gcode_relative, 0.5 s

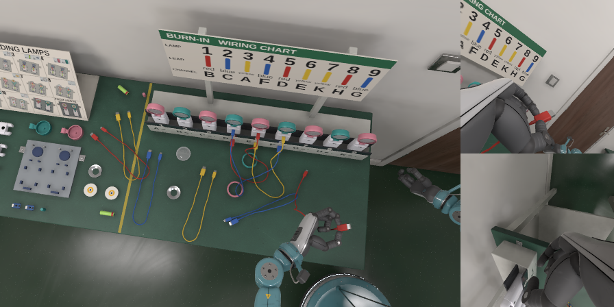R 628 78 123, 58 80 15, 7 14 -99, 12, tips 17 28 106, 17 66 108, 6 44 74. L 371 360 420, 18 -96 -21, -98 -18 0, 5, tips 18 -32 107, 18 -59 109, 6 -45 63. Base. Camera 287 637 1357, 24 3 -97, 15 -99 1

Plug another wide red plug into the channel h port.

T1 G91 G1 X0.0 Y0.0 Z0.0 A0.0 B0.0 C0.0 S12.2
T2 G91 G1 X-0.2 Y1.4 Z94.8 A-3.3 B-0.7 C-0.1 S0.2
